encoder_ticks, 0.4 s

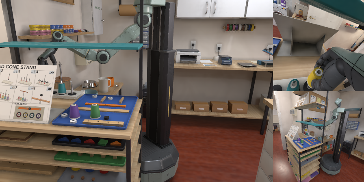R joints 22 44 78 32 -95 -19, 758 -129 1028, -5 27 -96, 98 22 1, 34, tips 19 26 148, 31 78 150, 8 81 150, -14 52 68. Torso joints 647. Base. Camera 1096 1293 1327, -57 -76 -31, -80 60 0
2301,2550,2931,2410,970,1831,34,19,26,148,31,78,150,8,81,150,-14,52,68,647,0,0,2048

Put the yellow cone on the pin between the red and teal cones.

2302,2518,2885,2419,1035,1771,19,20,35,147,30,72,149,8,78,149,-14,52,68,647,0,0,2048
